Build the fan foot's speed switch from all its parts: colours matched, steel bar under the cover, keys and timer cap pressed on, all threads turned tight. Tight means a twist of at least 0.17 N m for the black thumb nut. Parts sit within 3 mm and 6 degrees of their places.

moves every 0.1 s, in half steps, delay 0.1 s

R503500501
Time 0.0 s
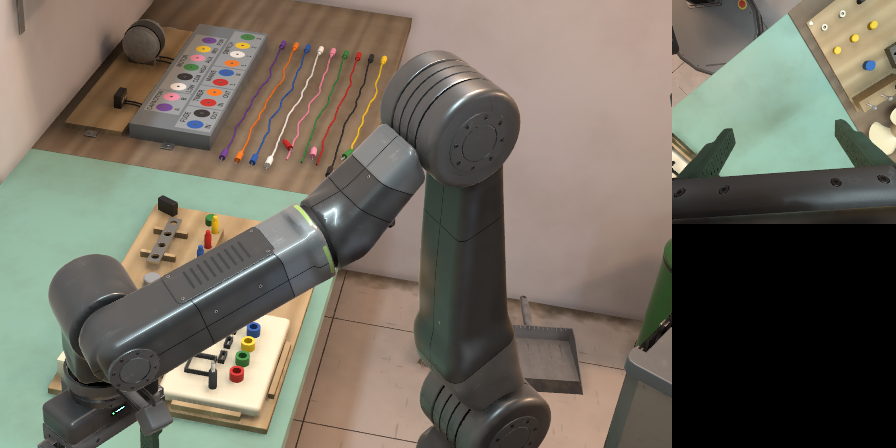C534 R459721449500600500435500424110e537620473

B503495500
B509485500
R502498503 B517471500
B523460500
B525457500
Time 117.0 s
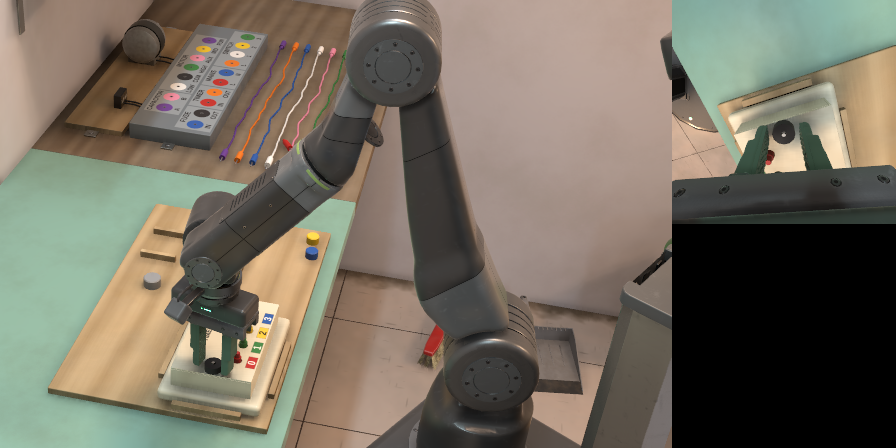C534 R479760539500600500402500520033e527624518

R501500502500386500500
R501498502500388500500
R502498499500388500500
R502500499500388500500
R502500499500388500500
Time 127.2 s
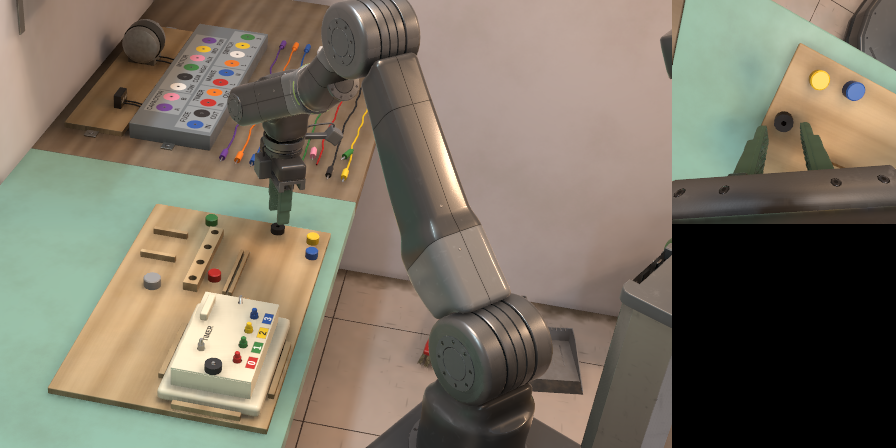C534 R498766646500600500542500409035e525649579

R502500499500422500500
R502500499500426500500
R501500497500434500500
R499504498501452502500
R499512498501478502500
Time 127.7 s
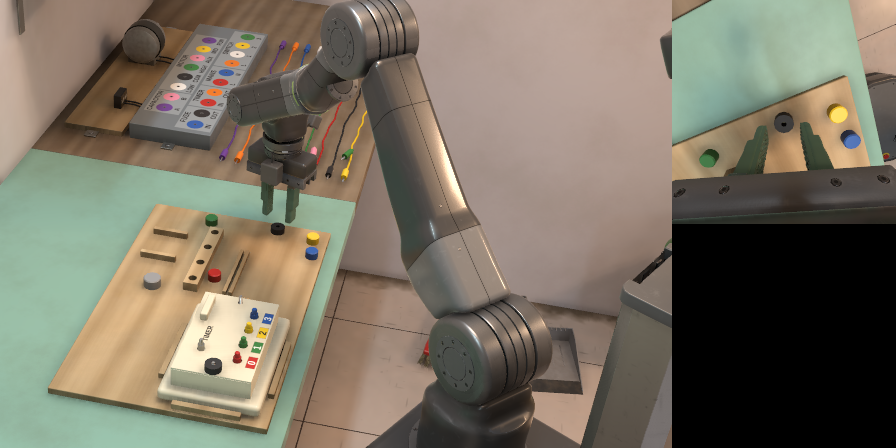C534 R498766646500600499591500458035e525649579

R501524497500494500500
R501534497
R501528497
R502512499
hold
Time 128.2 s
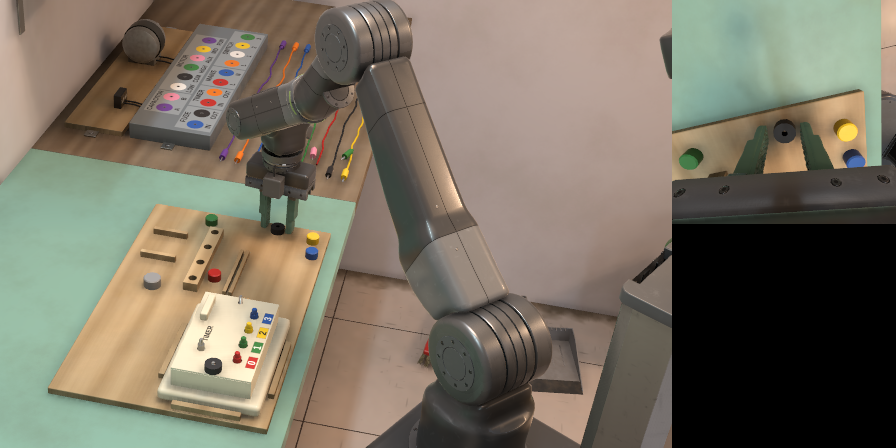C534 R498773646500600500595500468035e523652581

hold
hold
R499498498500500500465
hold
R501498497
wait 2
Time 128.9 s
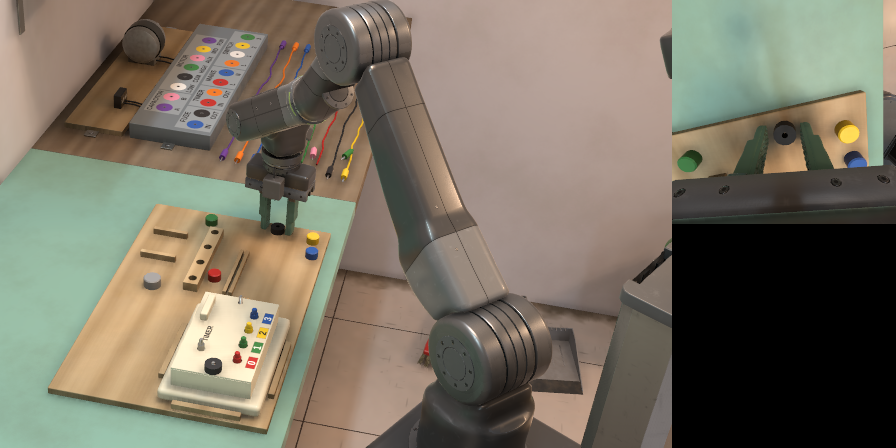C534 R498773646500600499595500468035e523653582

hold
R501488497
R501466497
R497450483500496500500
R493444458500488500500
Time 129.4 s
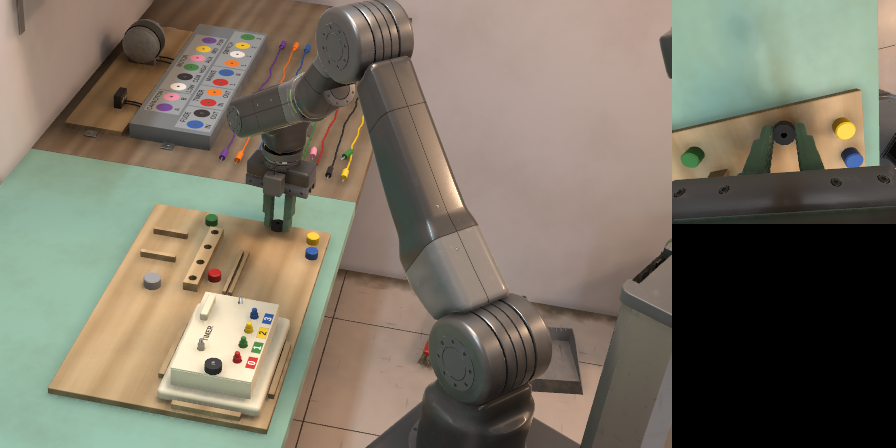C534 R498770646500600499595500468023e524651580

R488450429500474500500
R482458407500458500500
R480466394500448500500
R481470392500446500500
R481474392500444500500
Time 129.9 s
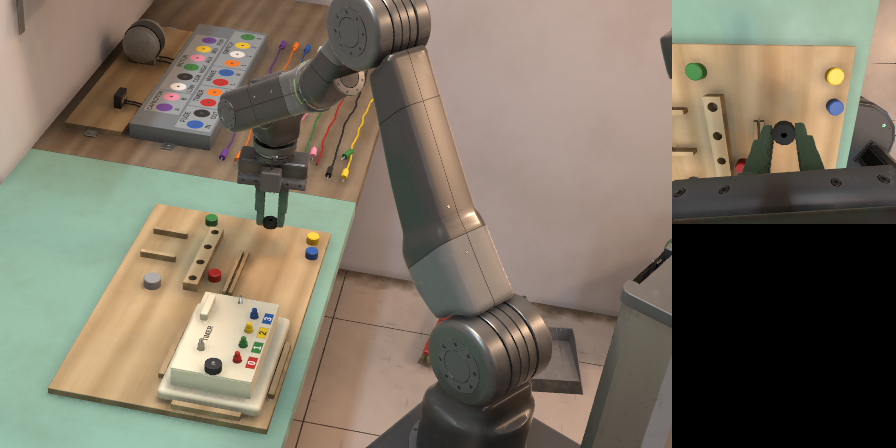C534 R495758626500600500600500497023e526638564

R481474392500444500500
R481474392498446501500
R481472392498446501500
R481478392498446501500
R482490393500448500500
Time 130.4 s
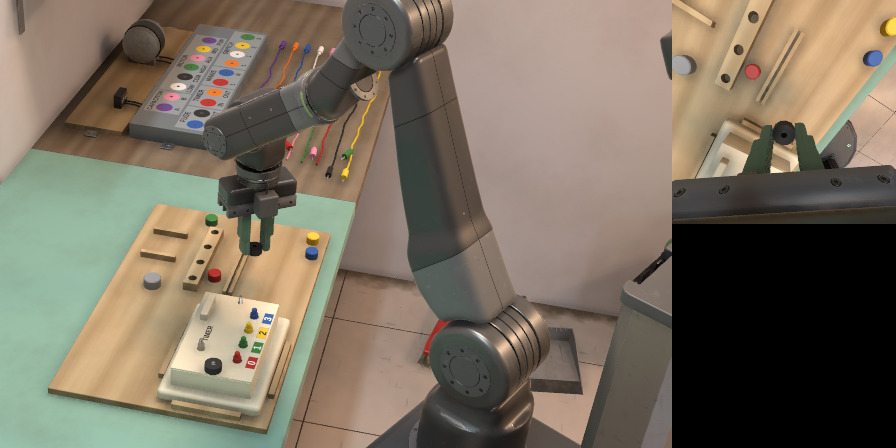C534 R489751596500600500588500548023e531627544

R484506415500460500500
R490522446498480501500
R495526475497492499500
hold
R502502499
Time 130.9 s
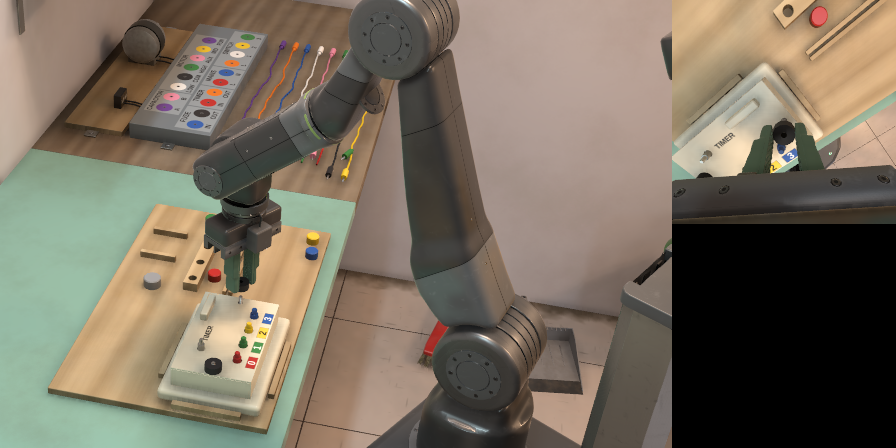C534 R486754577500600500569500572023e530625535

hold
hold
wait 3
R503500501
hold
hold
